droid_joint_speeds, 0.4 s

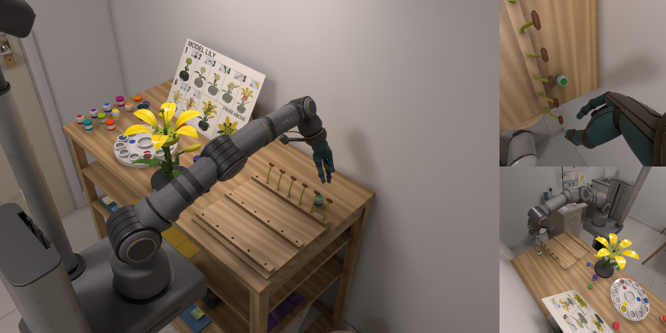R joints 15 59 32 46 -60 76 -10, 612 -123 156, -41 -64 -65, 83 3 -55, 9, tips 18 22 105, 18 59 105, 5 28 64. Torso joints 593. Base. Camera -238 -669 1022, 54 55 -64, 71 -70 0

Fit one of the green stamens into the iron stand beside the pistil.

[0.00, -0.01, -0.01, 0.02, 0.01, -0.02, 0.01, 0.90, 0.000, 0.000, 0.000, 0.000, 0.000, 0.000, 0.000, 0.000, 0.000, 0.000, 0.000, 0.000, 0.000]
